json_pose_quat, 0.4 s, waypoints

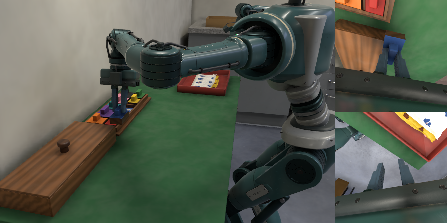R 328 -324 139, 0 0 -100, 93 -36 0, 31. L 393 419 113, -11 24 -97, -92 -39 1, 15. Base. Camera -250 1059 490, 54 -75 -40, -81 -58 0
{"right": {"position": [0.328, -0.324, 0.139], "rotation": [0.002, -0.823, -0.568, -0.002], "gripper": 0.031}, "left": {"position": [0.393, 0.419, 0.113], "rotation": [0.070, -0.826, 0.548, 0.112], "gripper": 0.015}, "base": [0.000, 0.000, 0.000]}

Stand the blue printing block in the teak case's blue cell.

{"right": {"position": [0.328, -0.324, 0.140]}, "left": {"position": [0.488, 0.287, 0.112], "rotation": [0.069, -0.822, 0.555, 0.108], "gripper": 0.000}}
